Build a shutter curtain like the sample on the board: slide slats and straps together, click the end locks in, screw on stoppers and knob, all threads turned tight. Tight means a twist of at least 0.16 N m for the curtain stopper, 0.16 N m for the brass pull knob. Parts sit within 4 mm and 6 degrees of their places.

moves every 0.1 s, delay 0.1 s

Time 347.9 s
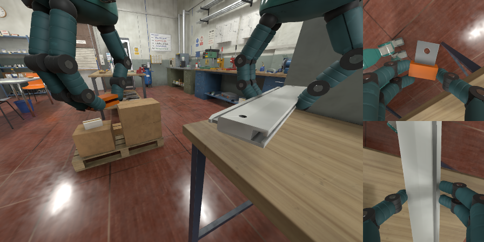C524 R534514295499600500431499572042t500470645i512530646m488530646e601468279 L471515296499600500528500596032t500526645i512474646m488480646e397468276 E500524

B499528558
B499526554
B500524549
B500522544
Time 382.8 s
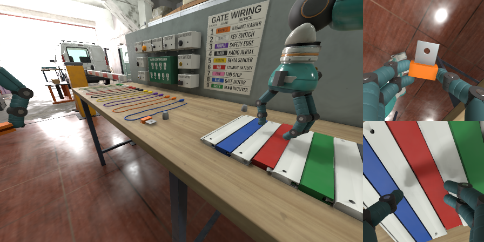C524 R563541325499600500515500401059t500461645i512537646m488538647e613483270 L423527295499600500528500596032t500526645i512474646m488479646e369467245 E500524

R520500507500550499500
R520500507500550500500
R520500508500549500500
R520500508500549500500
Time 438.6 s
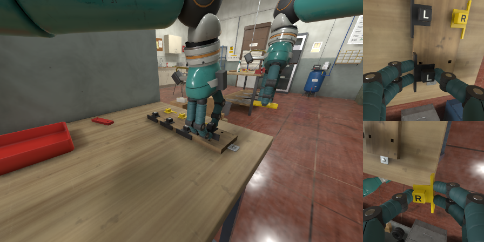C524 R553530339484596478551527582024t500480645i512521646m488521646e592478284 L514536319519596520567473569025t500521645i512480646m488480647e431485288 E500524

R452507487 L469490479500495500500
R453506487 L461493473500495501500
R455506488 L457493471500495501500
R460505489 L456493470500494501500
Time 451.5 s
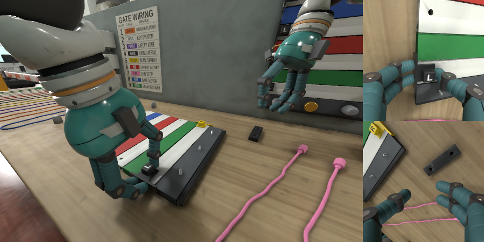C524 R555527325474596492593527526036t500473646i512526647m488526646e613477270 L483547292519596523549471582025t500522645i512480646m488480646e398494274 E500524

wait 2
Lt500492498i500506498m500506498
Lt500499500i500501500m500501500
Lt500501500i500498500m500498500
Lt500503500i500497500m500497500
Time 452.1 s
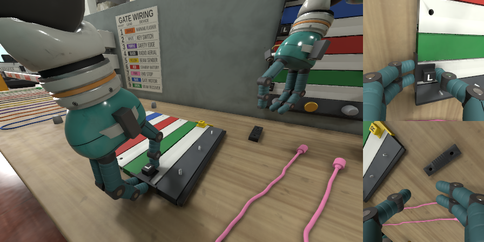C524 R555527325474596492593527526036t500473646i512526647m488526646e613477270 L483547292519596522549471582027t500523646i512479647m488479647e398494274 E500524

Lt500504500i500496500m500496500
hold
Li500497500m500497500
hold
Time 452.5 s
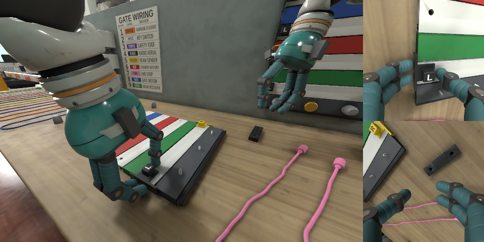C524 R555527325474596492593527526036t500473646i512526647m488526646e613477270 L483547292519596523549471582036t500527646i512475647m488475647e398494274 E500524

hold
Lm500499500
L500498500497500502500
L500493501493500506500
L501490501491500508500
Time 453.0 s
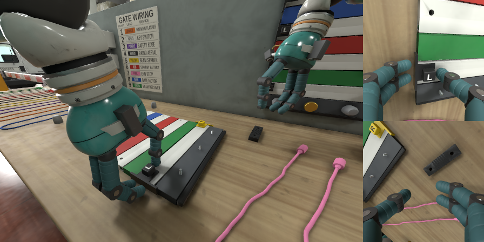C524 R555527325474596492593527526036t500473646i512526647m488526646e613477271 L483545292513598516550479584036t500527646i512474647m488474647e400493276 E500524

L502490501490500509500
L499491497491500508500
L495492490495500505500
L493496488
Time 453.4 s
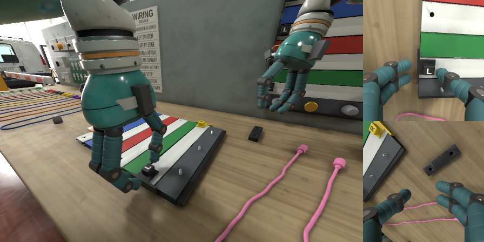C524 R555527325474596492593527526036t500473646i512526647m488526646e613477270 L482542289504600506551493586036t500527646i512474647m488474647e406489280 E500524

L494499490
L496503493
L499507497
L500509500
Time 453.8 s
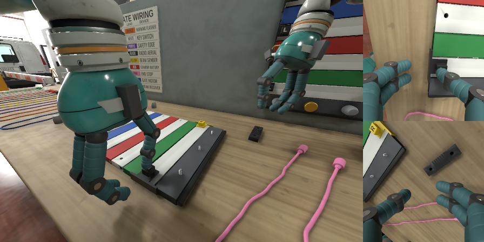C524 R555527325474596492593527526036t500473646i512526647m488526646e613477270 L481542287504600507551492586035t500527646i512474647m488474647e404489279 E500524

L500511499
L499512499t500501500
L499512499497500501500t500502501
hold
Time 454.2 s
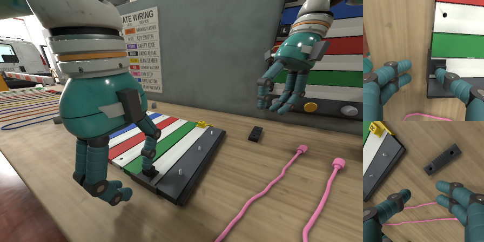C524 R555527325474596492593527526036t500473646i512526647m488526646e613477271 L481543287505600508551490586034t500526644i512474647m488474647e404490279 E500524

Lt500503502
hold
L499511498t500503503
L499512498
L499513498t500504503
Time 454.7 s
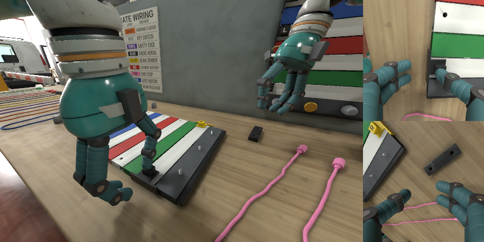C524 R555527325474596492593527526036t500473646i512526647m488526646e613477271 L481543287506600508551490586034t500525644i512474647m488474647e404490279 E500524

hold
Lt500505503
Lt500506504
hold
L499508498
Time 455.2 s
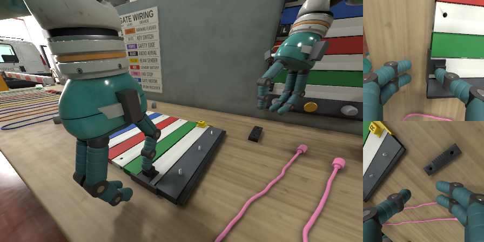C524 R555527325474596492593527526036t500473646i512526647m488526646e613477271 L481543287506599509551489586034t500525645i512474647m488474647e403490279 E500524

L499501498t500507503
L500492500t500507502i500499500
L502483503498501501500e504486505
L506481508500506500500t500499499e506484505
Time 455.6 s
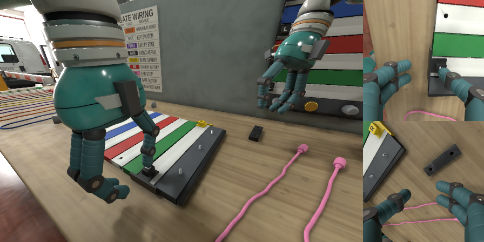C524 R555526325474596492593527526036t500473646i512526647m488526646e613476270 L481539287504600506551492585041t500532648i512474647m488474647e404487280 E500524

L512487516502512499500t500496498
L519490526503517497500
L523491534504522496500t500497499
L526489538505525495500
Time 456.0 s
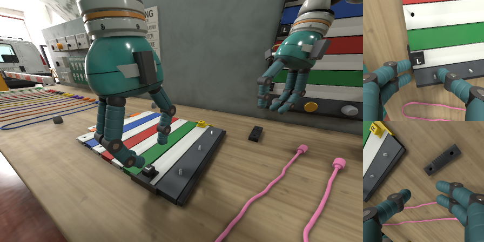C524 R555527325474596492593527526036t500473646i512526647m488526646e613477270 L488533298510599509571487570038t500528646i512474647m488474647e409483283 E500524

L527489538505525494500
L526490536504524493500
L524491534503523494500
L519493528503519495500
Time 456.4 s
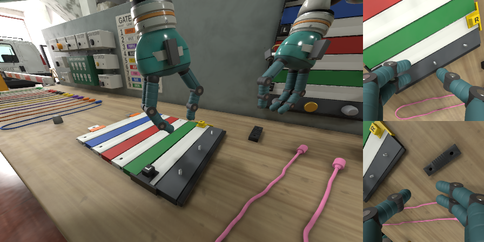C524 R555527325474596492593527526036t500473646i512526647m488526646e613477270 L500529314521597508589477539037t500528646i512474647m488474647e418482286 E500524

L514495519502513496500
L508497511501508498500
hold
hold
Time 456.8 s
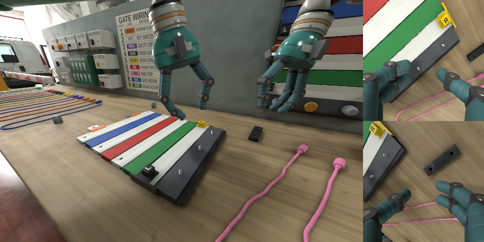C524 R555527325474596492593527526036t500473646i512526647m488526646e613477270 L504527320526596506593474526037t500528646i512474647m488474647e421481287 E500524

hold
hold
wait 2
B499498497
B498494491
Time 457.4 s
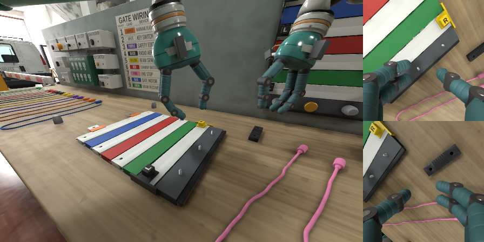C524 R555527325474596492593527526036t500473646i512526647m488526646e613477270 L504527320526596507593473526037t500528646i512474647m488474647e421481287 E500524

B497490484
B496485477
B494481471
B492478466
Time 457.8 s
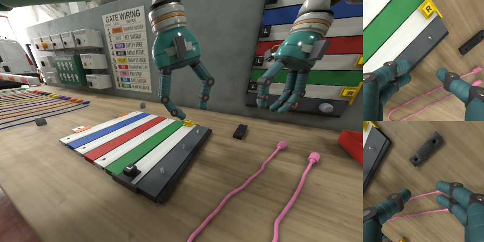C524 R555527325474596492593527526036t500473646i512526647m488526646e613477270 L504527320526596507593473526037t500528646i512474647m488474647e421481287 E500524

B491476461
B490473456
B489470452
B489467448
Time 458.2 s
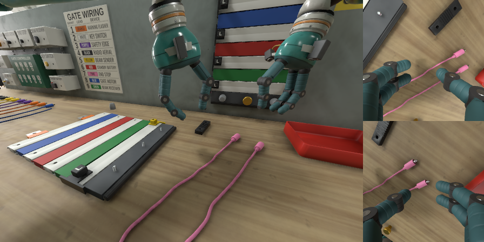C524 R555527325474596492593527526036t500473646i512526647m488526646e613477270 L504527320526596507593473526037t500528646i512474647m488474647e421481287 E500524

B488466446
B487464444
B487464443
B486464441
